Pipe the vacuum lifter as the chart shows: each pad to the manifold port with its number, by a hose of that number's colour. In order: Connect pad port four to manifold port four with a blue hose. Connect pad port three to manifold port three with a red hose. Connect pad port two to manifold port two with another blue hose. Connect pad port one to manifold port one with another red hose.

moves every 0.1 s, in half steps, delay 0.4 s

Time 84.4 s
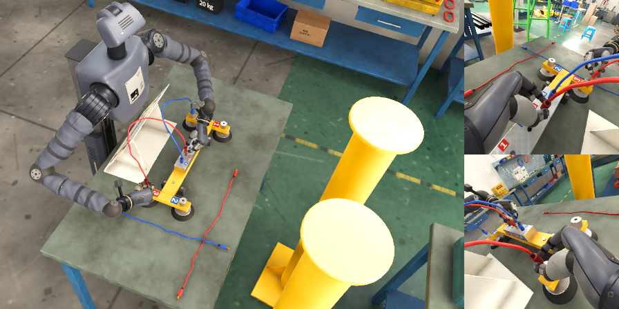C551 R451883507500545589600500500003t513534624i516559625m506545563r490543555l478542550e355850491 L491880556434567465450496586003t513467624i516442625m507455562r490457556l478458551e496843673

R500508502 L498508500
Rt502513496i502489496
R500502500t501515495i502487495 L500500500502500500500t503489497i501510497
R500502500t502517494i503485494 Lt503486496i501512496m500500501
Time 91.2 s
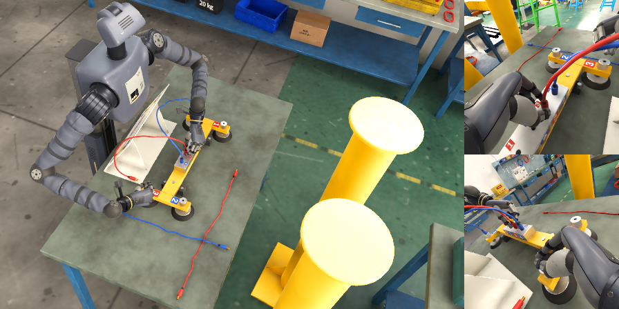C551 R451883507500545589600500500000t515541623i518553626m506544568r490541560l479540555e354850491 L490883555459588476450500586005t515468625i515439626m506457574r490460566l479461560e497845669

Li503517494m500500497r500500497l501499497
Rt500504499 Lm500500497r500500497
Lm500500497r500500497l500500498
Lt502481493i503519492m500500497r500500497l500500498
L498504502t502479492i503520491m500500497l500500498
L498508502498500498500m500500497r500499498l500499498
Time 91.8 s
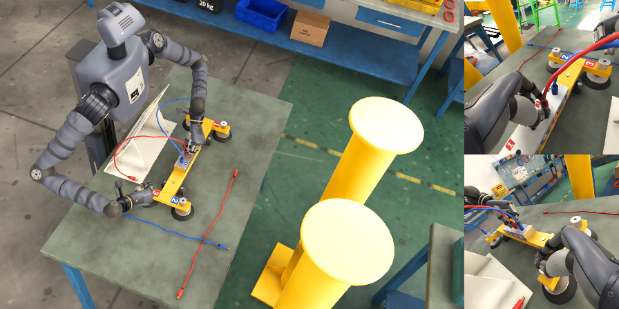C551 R451883507500545589600500500000t515541623i518553626m506544568r490541560l479540555e354850491 L490883555459588476449500586003t515466624i516441625m506456570r490460562l479460555e497845669

Lm500500497
Li504520492m500499498
Lm500499498r499499499l500499499
L500506502
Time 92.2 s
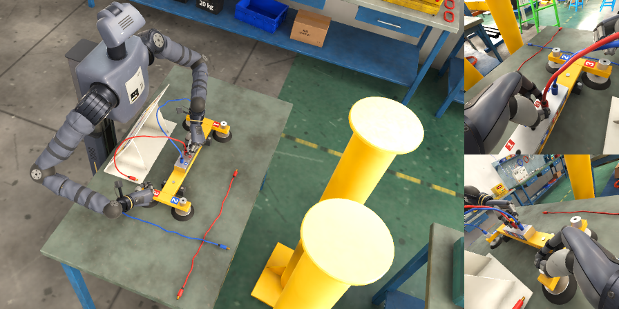C551 R451883507500545589600500500000t515541624i518553626m506544568r490541560l479540555e354850491 L490883555459588476449500586002t515466624i516441625m506456566r490460558l479460553e497845669

hold
L500506502t502476490i502526488r500498499
L500510502498502500500t503470486i504532483
L500516504496502498500t503469485i504533482
